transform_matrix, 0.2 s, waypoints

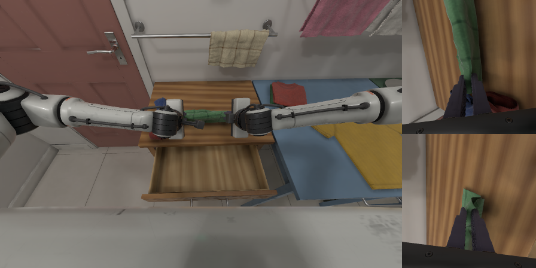R 540 -115 881, 70 13 -70, -71 -2 -71, 11. L 535 77 880, 71 -5 -71, -71 -2 -71, 11. Base. Head 0 56. Camera 141 0 1328, 56 0 -83, 0 -100 0
right matrix: 0.100 -0.707 0.701 0.540 -0.992 -0.016 0.125 -0.115 -0.078 -0.707 -0.702 0.881; gripper: 0.011
left matrix: -0.023 -0.708 0.706 0.535 -0.999 -0.018 -0.051 0.077 0.049 -0.706 -0.706 0.880; gripper: 0.011
base: 0.000 0.000 0.000
head: 0.000 0.978

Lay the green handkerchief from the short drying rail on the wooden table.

right matrix: 0.099 -0.708 0.700 0.520 -0.992 -0.016 0.125 -0.116 -0.077 -0.706 -0.704 0.867; gripper: 0.008
left matrix: -0.024 -0.709 0.705 0.515 -0.999 -0.017 -0.050 0.076 0.048 -0.705 -0.708 0.866; gripper: 0.009
head: -0.001 0.975
